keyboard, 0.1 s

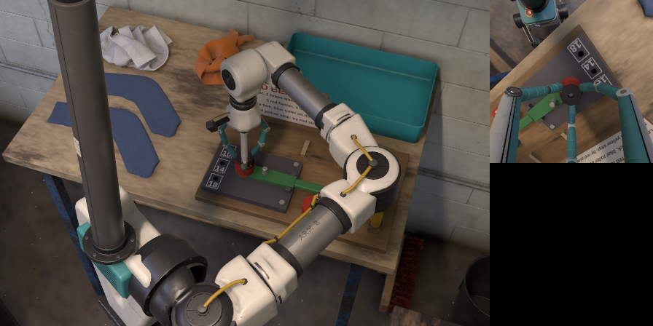R -18 1233 945, 0 100 0, -3 0 100, 34, tips 0 -23 199, 19 11 199, -21 13 199. Camera 1330, -1 80 60, 100 1 0

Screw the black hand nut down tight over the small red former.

> s1 e6 x15
